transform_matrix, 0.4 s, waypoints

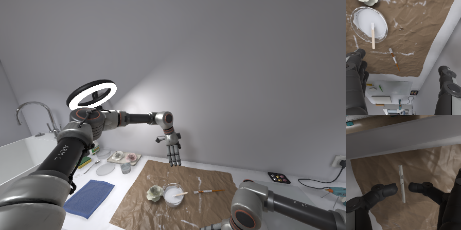R 451 -26 33, -1 8 -100, -16 98 8, 17, tips 0 -19 129, 23 98 133, 0 16 130, -23 98 133. L 660 278 213, 11 -29 -95, 96 27 3, 126, tips 0 76 145, 23 -74 147, 0 -74 147, -23 -74 147. Base. Camera 134 42 642, 85 43 -31, 45 -89 0
right matrix: -0.988 -0.156 -0.011 0.451 -0.156 0.984 0.083 -0.026 -0.002 0.084 -0.996 0.033; gripper: 0.017; thumb: 0.000 -0.019 0.129; index: 0.023 0.098 0.133; middle: 0.000 0.016 0.130; ring: -0.023 0.098 0.133
left matrix: -0.243 0.963 0.113 0.660 0.919 0.266 -0.290 0.278 -0.309 0.033 -0.950 0.213; gripper: 0.126; thumb: 0.000 0.076 0.145; index: 0.023 -0.074 0.147; middle: 0.000 -0.074 0.147; ring: -0.023 -0.074 0.147
base: 0.000 0.000 0.000

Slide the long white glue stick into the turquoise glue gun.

right matrix: -0.987 -0.160 -0.012 0.450 -0.160 0.983 0.087 -0.026 -0.002 0.088 -0.996 0.027; gripper: 0.018; index: 0.023 0.103 0.129; middle: 0.000 0.017 0.131; ring: -0.023 0.103 0.129
left matrix: -0.243 0.963 0.113 0.660 0.919 0.266 -0.290 0.278 -0.310 0.034 -0.950 0.212
